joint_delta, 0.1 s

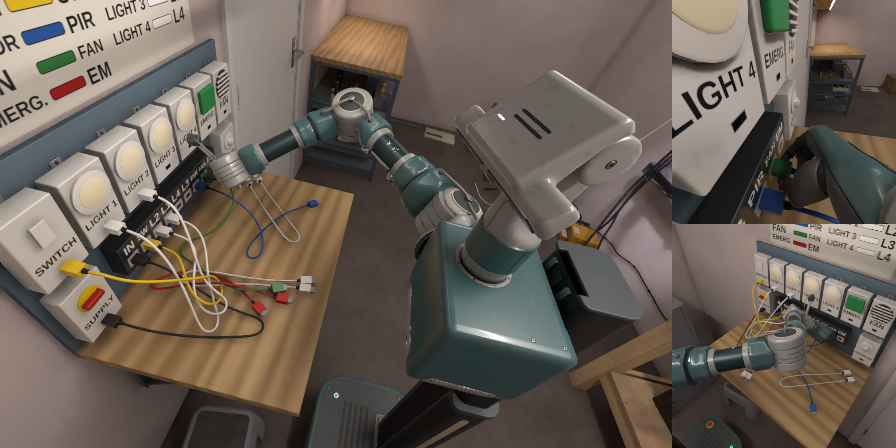R joints 104 48 -124 89 -135 76 -18, 674 -364 125, 64 -4 -77, -5 -100 2, 2, tips 10 41 121, 14 72 126, 6 45 63, -10 43 56, -22 42 51. Torso joints 702. Base. Camera 253 313 738, 3 -71 -71, -97 -19 15

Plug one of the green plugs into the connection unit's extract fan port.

R502513500506490483494498t509525487i509455480m500500501r500499500l501500500 B500500502
